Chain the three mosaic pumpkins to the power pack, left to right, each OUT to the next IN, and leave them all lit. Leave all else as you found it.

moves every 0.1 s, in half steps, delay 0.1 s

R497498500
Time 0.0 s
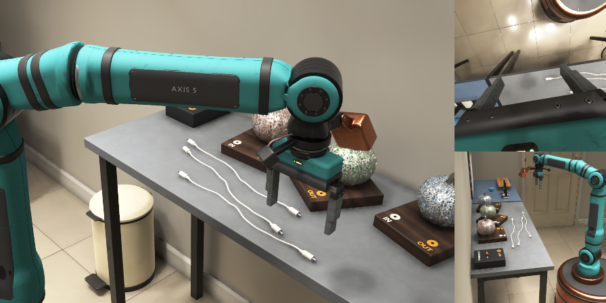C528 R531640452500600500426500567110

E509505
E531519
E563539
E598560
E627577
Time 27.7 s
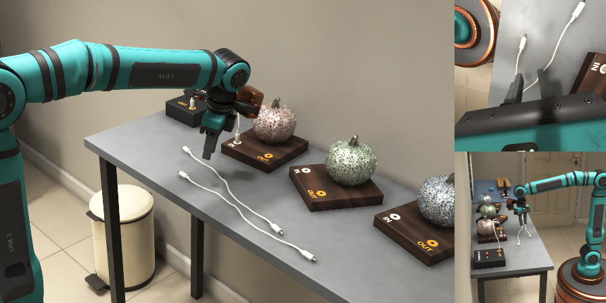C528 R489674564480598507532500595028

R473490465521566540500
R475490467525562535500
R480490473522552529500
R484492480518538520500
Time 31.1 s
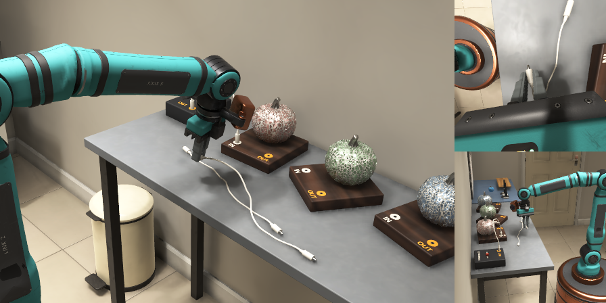C528 R486676566485598509550500586012

R600478490479452440500
R592482503482452438500
R587484516488450438500
R579488533493450438500
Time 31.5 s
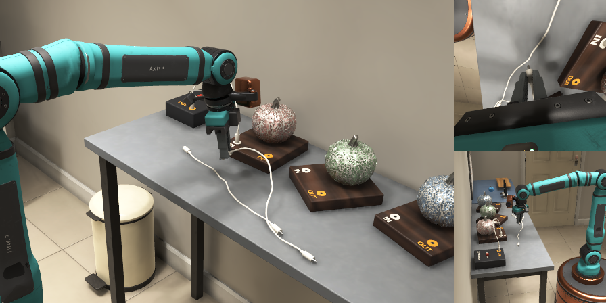C528 R503673564519598495524500597012

R573490548499450436500
R569492561503450435500
R565492569507450437500
R562494568511450439500
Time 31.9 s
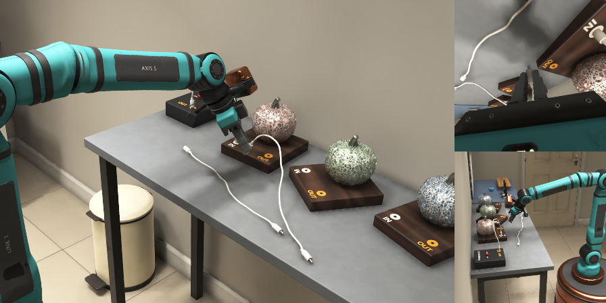C528 R517671571554584503494500600012

R559498568516452443500
R549510555516460453500
R535530537513474466500
R520536518508488481500
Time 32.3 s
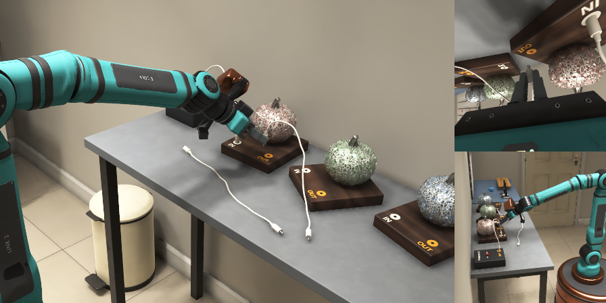C528 R528670582575561526467501594012

R507528505
R502510500
hold
hold
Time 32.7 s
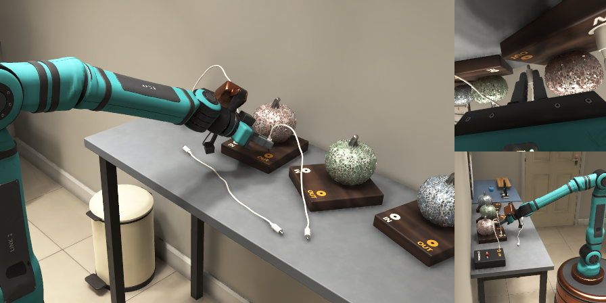C528 R530676585578553532462500592012

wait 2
R498506500
R498514500
R498520500
R498518500
